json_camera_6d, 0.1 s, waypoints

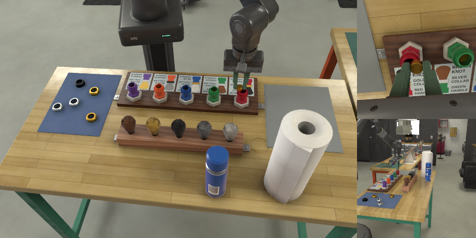R 195 -109 973, 6 63 77, -99 -7 13, 18. Camera 1566, -6 -64 -77
{"arm": {"position": [0.195, -0.109, 0.973], "rotation": [-0.138, 0.770, -0.623, -0.989, -0.068, 0.134], "gripper": 0.018}}

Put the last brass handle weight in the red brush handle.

{"arm": {"position": [0.208, -0.111, 0.973], "rotation": [-0.138, 0.770, -0.623, -0.989, -0.069, 0.134], "gripper": 0.014}}
